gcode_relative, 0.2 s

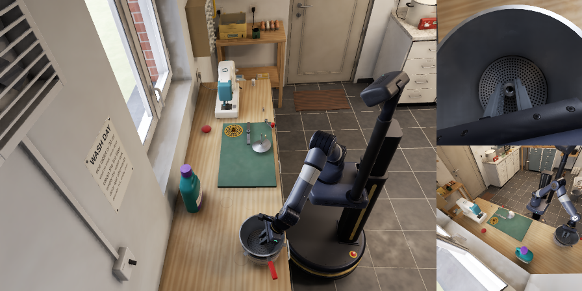R 410 490 94, 49 8 -87, 17 -99 0, 21. Base. Camera 374 1144 1371, 19 -69 -70, -98 -16 -10

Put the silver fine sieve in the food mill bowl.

G91 G1 X0.5 Y-0.4 Z0.0 A0.0 B0.0 C0.0 S42.1
